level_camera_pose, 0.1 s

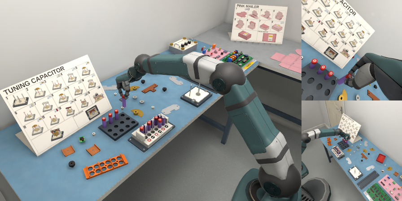R -108 658 904, -1 100 -1, -71 0 71, 6, tips 15 32 125, 15 61 126, 6 44 69. Base. Camera 797, 2 60 80, 100 -3 0
R473665476499600499429500571006t500500500i500500500m500500500 B500500500

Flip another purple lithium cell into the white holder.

R483662476494600496438500579000t500505499i501495499
